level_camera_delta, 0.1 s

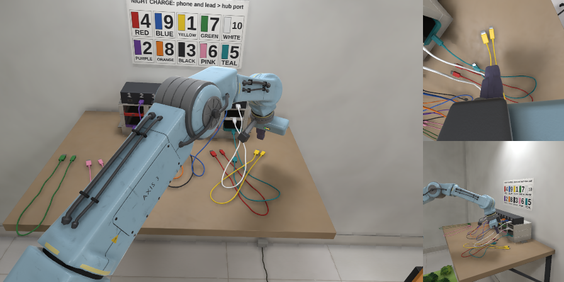R 185 493 768, 16 94 30, 88 0 -47, 0. Camera 609, 3 56 83, 100 -5 0

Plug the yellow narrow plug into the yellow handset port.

R516542520517488493501
